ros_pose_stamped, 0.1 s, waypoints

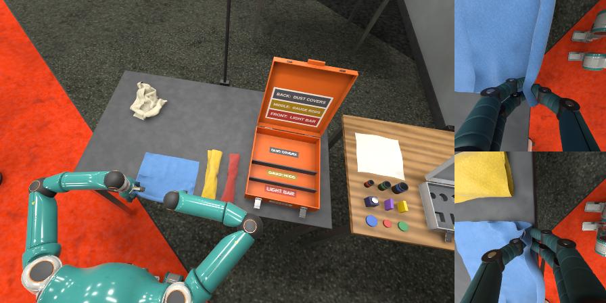R 470 -129 27, 26 -1 -97, -97 1 -26, 0, tips 0 -10 147, 12 8 148, -12 5 149. L 468 113 22, 9 -1 -100, -100 0 -9, 0, tips 0 9 146, 12 -10 147, -12 -6 148. Base. Camera 197 -325 1124, 46 3 -89, 16 -99 5
right_pose: {position: {x: 0.4697, y: -0.1289, z: 0.0273}, orientation: {x: -0.698, y: 0.704, z: -0.097, w: 0.089}}
right_gripper: {position: 0.0000}
right_thumb: {thumb_x: 0.0000, thumb_y: -0.0098, thumb_z: 0.1472}
right_index: {index_x: 0.0115, index_y: 0.0077, index_z: 0.1484}
right_middle: {middle_x: -0.0115, middle_y: 0.0055, middle_z: 0.1487}
left_pose: {position: {x: 0.4678, y: 0.1126, z: 0.0222}, orientation: {x: -0.708, y: 0.705, z: -0.033, w: 0.029}}
left_gripper: {position: 0.0003}
left_thumb: {thumb_x: 0.0000, thumb_y: 0.0095, thumb_z: 0.1463}
left_index: {index_x: 0.0115, index_y: -0.0100, index_z: 0.1469}
left_middle: {middle_x: -0.0115, middle_y: -0.0059, middle_z: 0.1479}
base: {forward: 0.0000, left: 0.0000, turn_left: 0.000}

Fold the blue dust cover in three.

right_pose: {position: {x: 0.4707, y: -0.1287, z: 0.0273}, orientation: {x: -0.697, y: 0.704, z: -0.098, w: 0.093}}
right_thumb: {thumb_x: 0.0000, thumb_y: 0.0102, thumb_z: 0.1372}
right_index: {index_x: 0.0115, index_y: -0.0073, index_z: 0.1414}
right_middle: {middle_x: -0.0115, middle_y: -0.0115, middle_z: 0.1407}
left_pose: {position: {x: 0.4678, y: 0.1126, z: 0.0222}, orientation: {x: -0.708, y: 0.705, z: -0.034, w: 0.033}}
left_gripper: {position: 0.0009}
left_thumb: {thumb_x: 0.0000, thumb_y: 0.0085, thumb_z: 0.1453}
left_index: {index_x: 0.0115, index_y: -0.0040, index_z: 0.1469}
left_middle: {middle_x: -0.0115, middle_y: -0.0008, middle_z: 0.1460}
base: {forward: 0.0006, left: 0.0001, turn_left: 0.000}
